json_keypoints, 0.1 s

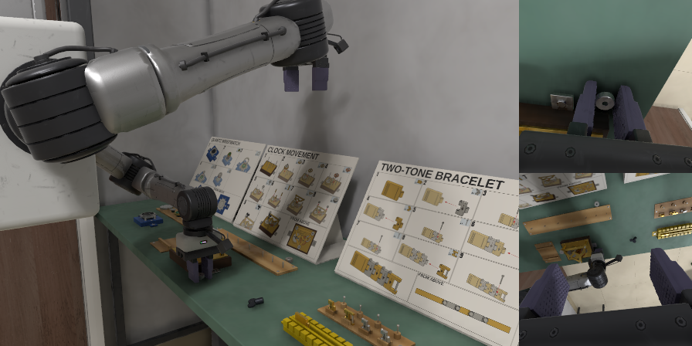R 607 22 452, 0 0 -100, 0 -100 0, 94. L 352 102 14, 0 0 -100, -100 0 0, 23. Base. Camera -39 -776 424, 53 83 -17, 84 -54 -2
{"right": {"points": [606.6, 21.5, 571.7, 606.6, 78.6, 451.7, 606.6, -35.4, 451.7]}, "left": {"points": [351.7, 102.0, 134.2, 330.3, 101.7, 14.2, 373.4, 101.8, 14.2]}, "base": [0.0, 0.0, 0.000]}

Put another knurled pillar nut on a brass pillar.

{"right": {"points": [606.5, 21.6, 571.7, 606.6, 78.6, 451.7, 606.5, -35.4, 451.7]}, "left": {"points": [351.4, 102.1, 134.6, 341.9, 101.8, 14.5, 361.9, 101.8, 14.6]}}
